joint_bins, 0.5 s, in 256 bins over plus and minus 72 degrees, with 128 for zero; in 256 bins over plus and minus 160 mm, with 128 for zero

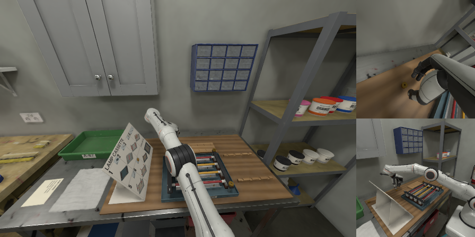R joints -21 56 39 -68 99 58, 822 148 78, 0 -2 -100, 45 -89 2, 42, tips 21 35 176, 34 98 178, 9 98 178, -14 57 94, -30 55 85. Torso joints 435. Base. Head -5 28. Camera 34 150 680, 88 -7 -47, -8 -100 0

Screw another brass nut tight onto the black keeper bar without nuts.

128 135 120 128 127 126 78 128 128 128 128 128 128 128 128 128 128 128 128 128 128 128 128 128 128 128 128 128
